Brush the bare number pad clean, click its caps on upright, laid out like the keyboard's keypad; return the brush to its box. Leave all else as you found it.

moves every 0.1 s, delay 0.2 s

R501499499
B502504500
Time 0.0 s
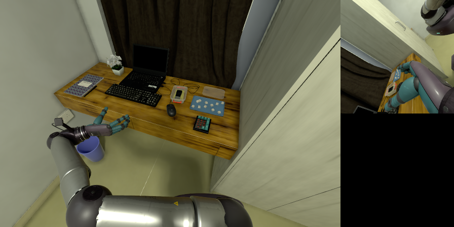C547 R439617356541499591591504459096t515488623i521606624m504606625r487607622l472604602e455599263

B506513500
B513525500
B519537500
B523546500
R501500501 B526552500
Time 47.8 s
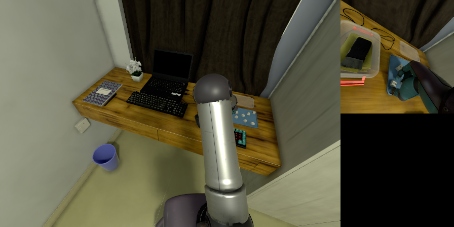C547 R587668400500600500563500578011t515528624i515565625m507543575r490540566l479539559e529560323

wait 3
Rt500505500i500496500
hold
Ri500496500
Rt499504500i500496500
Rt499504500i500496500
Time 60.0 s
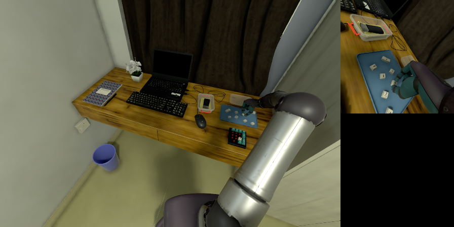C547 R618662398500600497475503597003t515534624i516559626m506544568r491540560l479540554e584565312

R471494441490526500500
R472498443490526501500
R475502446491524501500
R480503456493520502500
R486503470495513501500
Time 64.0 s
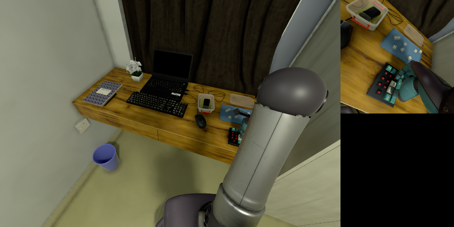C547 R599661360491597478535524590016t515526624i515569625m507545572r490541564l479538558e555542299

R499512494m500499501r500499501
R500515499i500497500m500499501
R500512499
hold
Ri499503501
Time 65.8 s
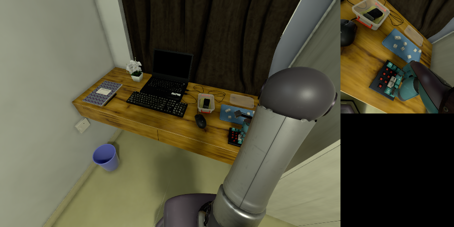C547 R599659358492597479534523591014t516528624i514571627m507543574r490540566l478539559e554540297

R513500557509513495500
R513503559509514495500i500499500
R512506558508514495500
R512509554508513494500
R509509543506510495500
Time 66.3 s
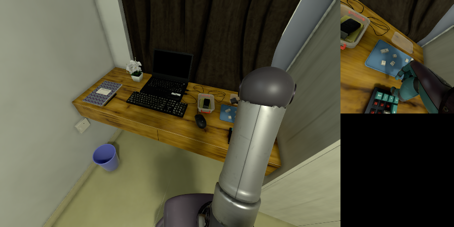C547 R604659381494599491552511585012t515528624i515566625m507543574r490540566l478539559e551548310

R506506528505507496500
R503503515
hold
hold
hold
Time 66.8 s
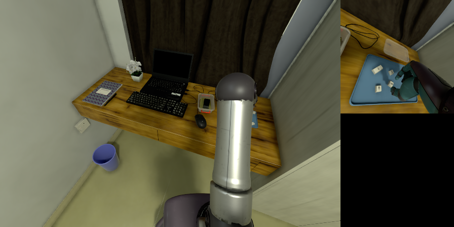C547 R608662399500600500564500577012t515528624i515566625m507543574r490540566l478539559e544559323

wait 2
R501503499500501500500
R501507499
R501511499
R501513499
R501511499
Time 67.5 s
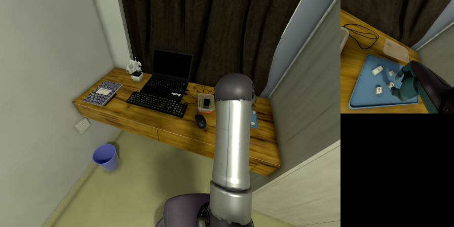C547 R608664400500600500565500576012t515528624i515566625m507543574r490540566l478539559e544560324

R500508499
hold
hold
R500500499
hold
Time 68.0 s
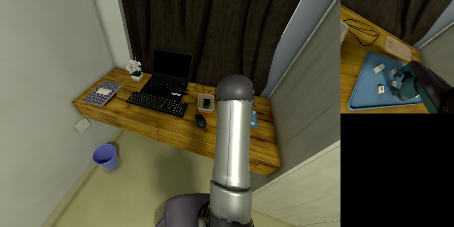C547 R609668400500600500565500576012t515528624i515566625m507543574r490540566l478539559e546562326

hold
Rt499504500i500495500
hold
Rt500504500i501495500
Rt500504500i500495500
Ri500495500
Rt500501500i500498500
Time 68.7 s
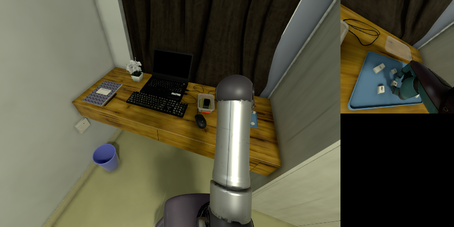C547 R609668400500600500565500576006t515531624i516561626m507543574r490540566l478539559e546562326

Rt501503499i501496498r500500499
Rt501505498i501494497m500500497r500500497l501500498
R500497499t501507498i501493498
R500492499i501494499m500500497r500500497l501500497
R500486498500498500500t500506499m500500497r500500497
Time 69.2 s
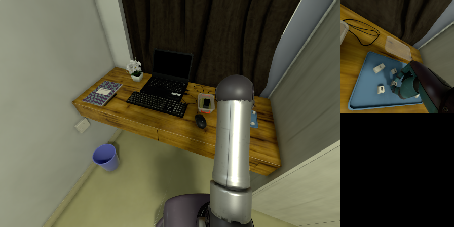C547 R609668400500600500565500576003t515533624i516558625m507543573r490540565l479539559e546562326

R499483496499495501500m500500497l500500498
R498484490498487502500m500500497r500501498l500501498
R497487482497474502500
R496488475496463502500e561476458
R494488471495455502500m500501499r500501498l500501499e562483455
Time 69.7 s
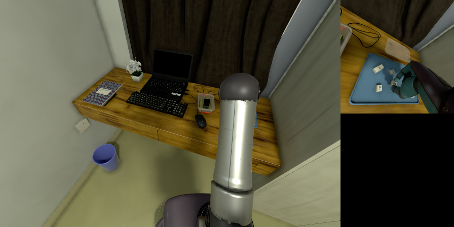C547 R608663398499600499560502580002t515533624i516558626m507543568r490540561l479540555e548558322

R491489470495450502500e554491461
R491491468495448502500
R491493468494448501500
R491495467494448499500
R490498466494448498500
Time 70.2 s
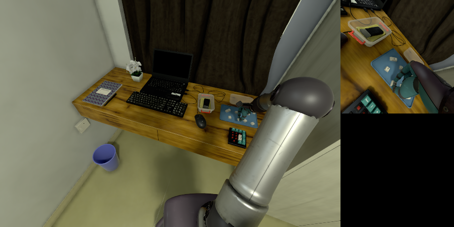C547 R605659386501600490496510599003t515533624i516558626m507544567r490542559l478541553e572551304

R490500466494449498500
R491502467495451497500
R491503469496453496500
R493503474497462497500
R495503482497474498500
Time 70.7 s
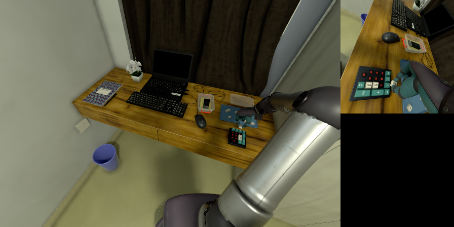C547 R602658371515598487427520566003t515533624i516558626m507544567r490542559l478541553e581552299

R497502490498486499500
hold
hold
hold
hold
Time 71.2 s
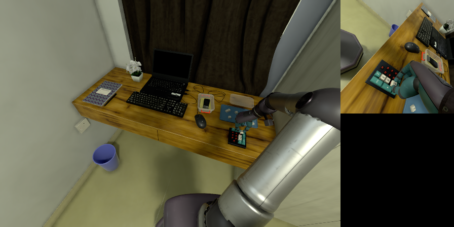C547 R600659364523597492409524533003t515533624i516558626m507544567r490542559l478541553e582552298

R500499499t502506498
hold
hold
R499501500500502500500
R498504500501504500500
R498506500501505500500
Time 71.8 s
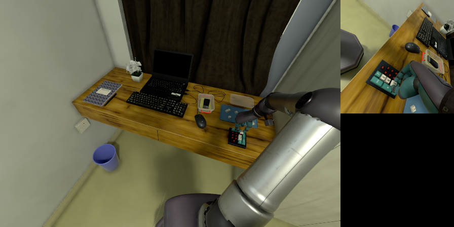C547 R600659364522597491409524533003t516533624i516558626m507544567r490542559l478541553e582553298

R498506500500505500500
R498506500
R498506500
R499505499
R500503499
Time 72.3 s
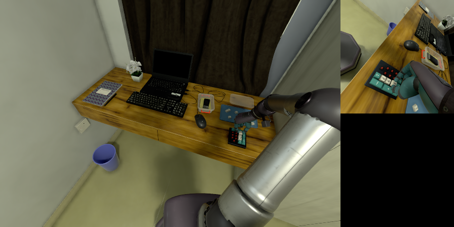C547 R599662364522597490411524539003t516533624i516558626m507544567r490542559l478541553e582553299

hold
Rt499502500
hold
Ri500496499
Rt499502500
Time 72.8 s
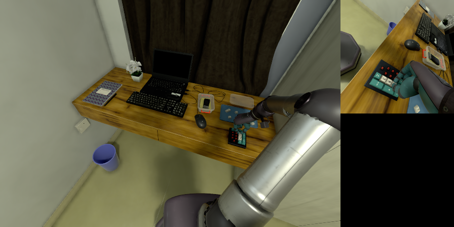C547 R599663364522597490411524539000t516538623i517555625m507544567r490542559l478541553e583554299

hold
Ri501495499
Rt500503499
hold
Ri501495498
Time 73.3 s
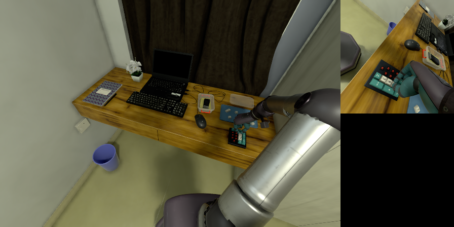C547 R599663364522597490411524539000t515538623i516555625m507544567r490542559l478541553e583554299

Rt500499500i500499499m500499501r500500502l501499501
Rt500493501i499506500m499499505r500498503l500500502
Rt499489501i498511500m499501504r500499506l500498505
Rt500489501i499511500m500501504l500499504
Rt500489501i499510500m500500502l501499503
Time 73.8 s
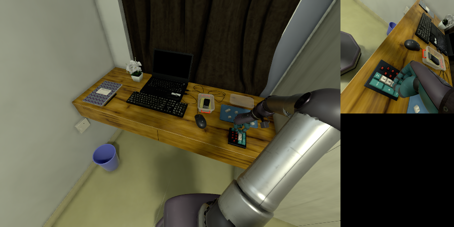C547 R599663364522597490411524539000t515538623i516556625m507543568r490541560l479541554e583554299

R500500499t499489502i499508501m500500502r500500502
Rt499493501m500500502l500500501
R499499500t500498500i499507501m500500501
R499494500501498500500t500503500i498507501m500499501
R500488499501497500500
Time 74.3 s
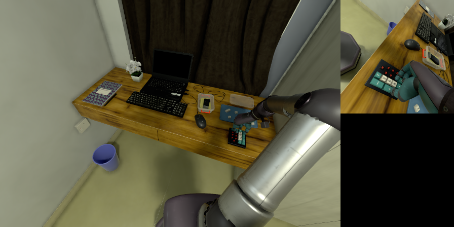C547 R600663364522597490411524539014t515525625i516564624m506544573r490540566l479539559e583554299

R509486496500496500500
R517489494500495500500i500497500
R516499495i501496500
R508508497i501496500
R502513498
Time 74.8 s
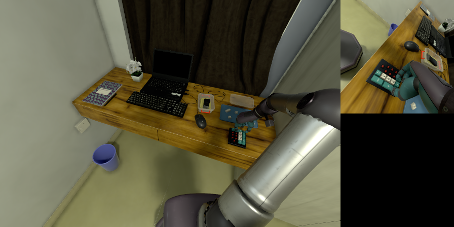C547 R602659364522597492409524535014t515527625i514570625m506544574r490540566l478539559e583553298

R500513499
R500511499
R502510498
hold
Ri498505502
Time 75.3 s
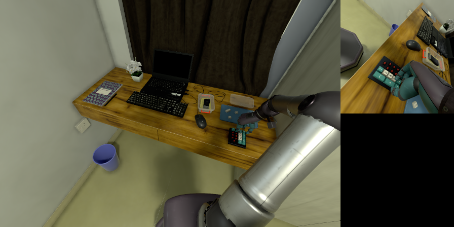C547 R604662364522597493409523533010t515528625i516563624m506543574r490540566l478539559e585555299

hold
Ri498506502
Ri498507502
R504507497499500498500i498508503
R504500498
R504492498i498509502
R504492502500503499500
R505493507501508500500i499505500
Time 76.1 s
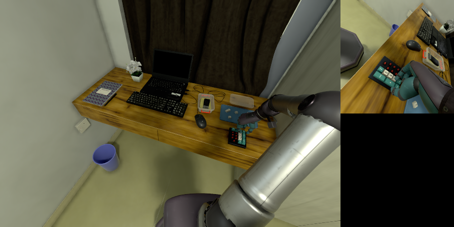C547 R604661364522597492409523533011t515528625i515565626m506543574r490540566l478539559e585555299

R511495519502520502500i500501500
R519495530502532504500i501497499e503509511
R525496540504543505500i501495499
R528497544505548505500
R530500546507551504500
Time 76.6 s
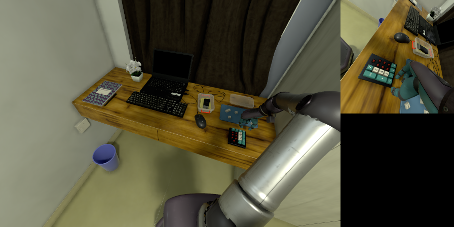C547 R609659371516598488421520558014t515528625i515569626m506543574r490540566l478539559e585556300

R530501547508551503500
R529504547509552502500
R529505547509551501500
R527507544508549500500
R524507540507544498500
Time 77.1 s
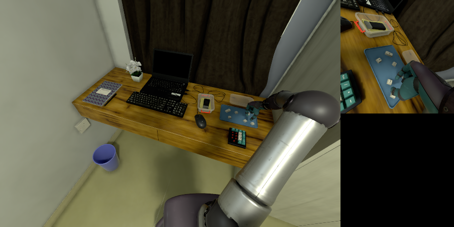C547 R622660392501600491486509599012t515528625i515566626m506543574r490540566l478539559e585561307

R516506528506532498500
R509503517504519498500
R505500507502509498500
hold
hold
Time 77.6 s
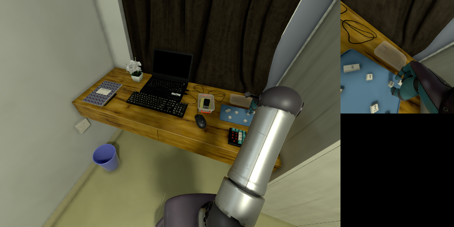C547 R630662407499600500537500593012t515528625i515566626m506543574r490540566l478539559e576567319

hold
hold
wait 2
R499503500
R498507500
R498511500501500501500
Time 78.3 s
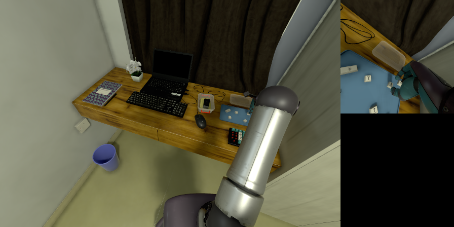C547 R631663407500600500539500592012t515528625i515566626m506543574r490540566l478539559e574567321

R499512499
R500511499
R500508499
R500504499
hold
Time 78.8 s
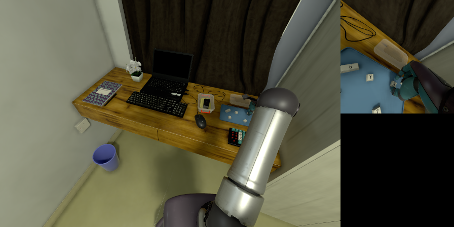C547 R630668407499600501539500592012t515528625i515566626m506543574r490540566l478539559e576569321

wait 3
Rt500505500i500494500
hold
Rt500505500i501493500
Rt500505500i501493500
Rt500505500
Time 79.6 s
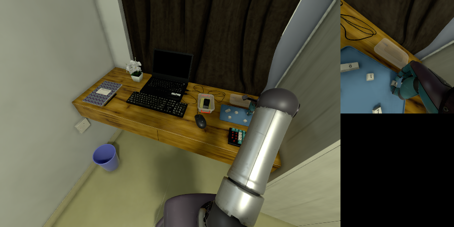C547 R630668407499600501539500592007t515531625i515562626m506543574r490540566l478539559e577570321

Rt500504499i500495498
R499500499t501506498i501493497m500500497r500500497l501500498
hold
R499497499t501509498i502491498m500500497r500500497l501500497
R499491499i501491498m500500497r500500497
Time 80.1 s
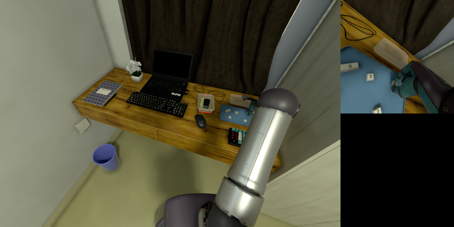C547 R630668407499600501539500592003t515533625i516559626m506543574r490540565l479539559e577570321

R498486497m500500497l500500498
R496482494
R488483484m500500497r500501498l500501498
R478484471500499500500
R469487458
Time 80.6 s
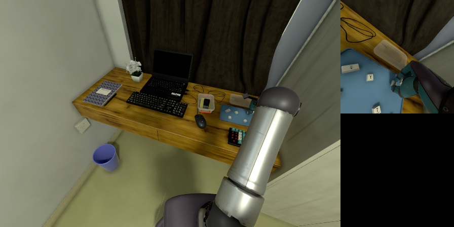C547 R630665406499600501539500592002t515533625i516558626m506544569r491540561l479539555e575567320

R463488449500498500500
R459491446
R458493444499498500500r499501499
R457496444
R458498444499498500500
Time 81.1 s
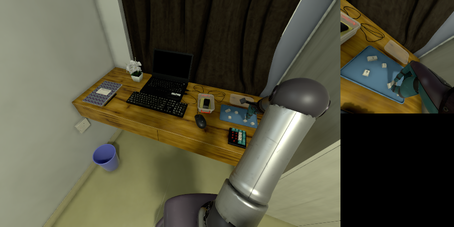C547 R617659389500600501537499593003t515533625i516558626m506544567r491541560l479540554e571551305

R459501446
R462503449500498501500
R469503458
R480503472
R489502485
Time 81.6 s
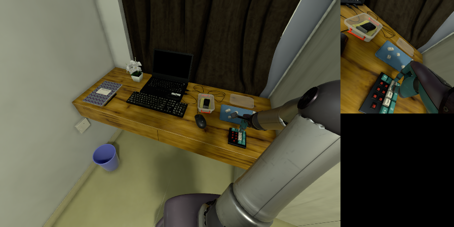C547 R598658364500600501535499594003t515533625i516558626m506544567r490542559l479540554e569539285

hold
hold
hold
hold
hold
hold
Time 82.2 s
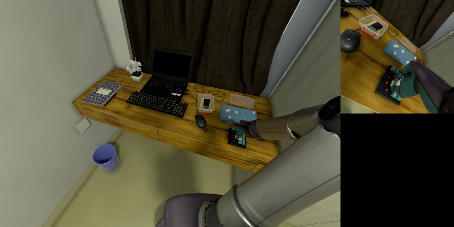C547 R593659357500600501534500594003t515533625i516558626m506544567r490542559l479540554e570538279

hold
R500501499
R501503499499501499500
R501505499
R501506500
R500506500500501500500
R500505500
R499504499
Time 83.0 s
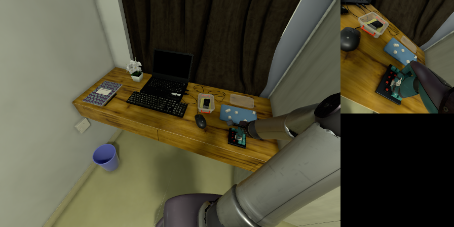C547 R593661357500600500535500594003t515533625i516558626m506544567r490542559l479540554e570538280

R500503499
R500502499
hold
hold
hold
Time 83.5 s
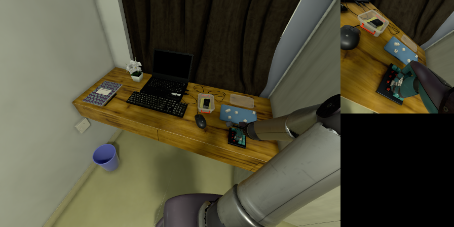C547 R593663357500600500536500593003t515533625i516558626m506544567r490542559l479540554e572539281

hold
Rt501504499i501496499
Rt500499500i500499500
Rt500498500i500502500
Rt500496500i499504500
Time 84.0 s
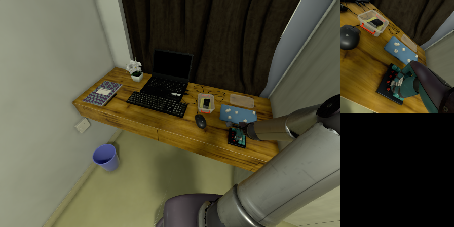C547 R593663357500600500536500593003t515533625i516558626m506544567r490542559l479540554e572540281

Rt500493499i499510499m500500502r500500502l500500501
Rt500495499i499508499m500499503r500499504l500499503
Rt500499499i499507499m500498504r500499505l501498503
Rm500499504r500499504l501498503
R500499499498500501500i500499500m500500502r500500502l500500502
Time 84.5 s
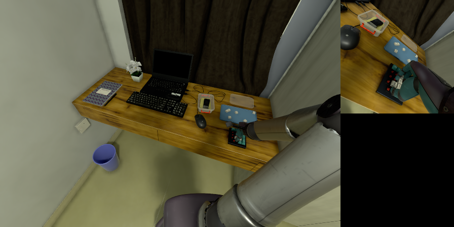C547 R593663357500600500536500593014t515526624i515567625m507543569r490541562l478540556e572539281

R500494500495499502500m500500502r500500502
R500489501493499503500i500498500m500501502l500500501
R499487498490499504500
R499488490485499505500
R499494486484499505500i500499500m500501501l500500501
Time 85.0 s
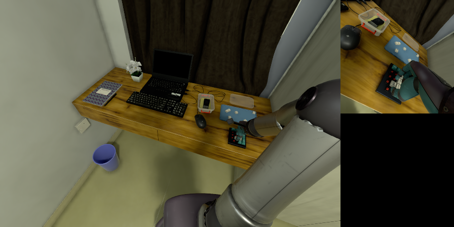C547 R593661357497600493535507594012t515528624i515567625m507542573r490540566l478539559e565538285

R500503488489499503500
R501511493495500502500
R501515498
R500513499
hold
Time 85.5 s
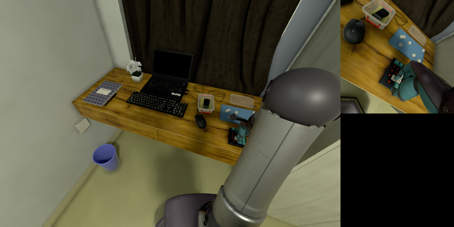C547 R593661353492597477533524591012t515528624i515565625m507544574r490540566l478539560e554538292

hold
Ri499505502
Ri499506502
Ri499507502
Ri499508502
Ri499509503
R498504496i499510503
R498496496e491499500
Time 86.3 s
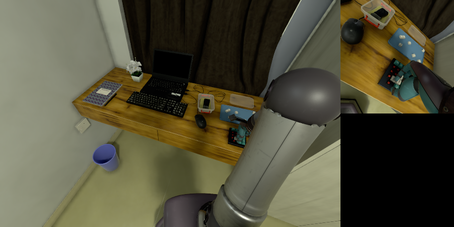C547 R593662354492597479533523592010t515528624i516562624m507544574r490540566l478539560e555539293

R500491498i499511502
R503492503
R511493512501500499500
R522496524503501499500i500497499
R533496536504502498500i500494499
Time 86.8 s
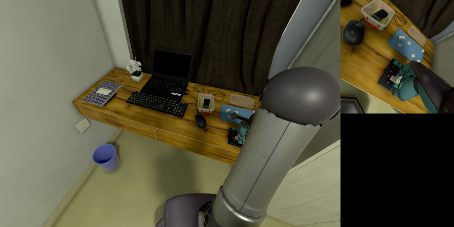C547 R593659354492597477533524591015t515528624i515572627m507544574r490540566l478539560e553538293

R540497544505502498500i500494499
R543498549506502497500
R544499550507502497500
R544501551507502497500i500499500
R545502550507502497500
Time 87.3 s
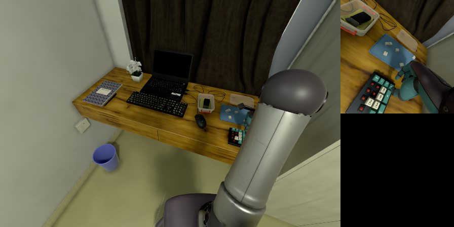C547 R609658372494599484536517592013t515528624i515567626m507544574r490540566l478539560e559544302

R544503550507502497500
R544505550507502497500
R543506549507502497500
R541507546506502498500
R534506538505502498500
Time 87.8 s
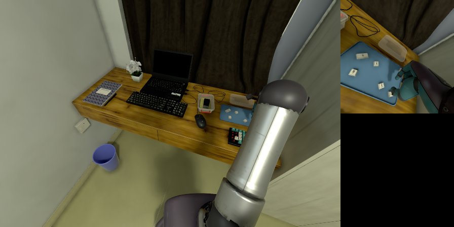C547 R629660396498600493539507592012t515528624i515566626m507544574r490540566l478539560e570559315

R522505526504501498500
R512502514
hold
hold
hold
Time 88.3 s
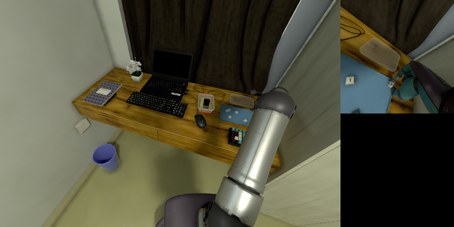C547 R641662409500600499540501591012t515528624i515566626m507544574r490540566l478539560e578574323

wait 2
R499503499501500500500t500501500i500497499
R499507499t500505499i501493498m500500498r500500498l501501498
R499511499t500501500i500497499m499500500r500499500l501500500
R499512500t500504499i500496499m500500498r500500498l501501498
R499511500m500500497r500500497l500500497
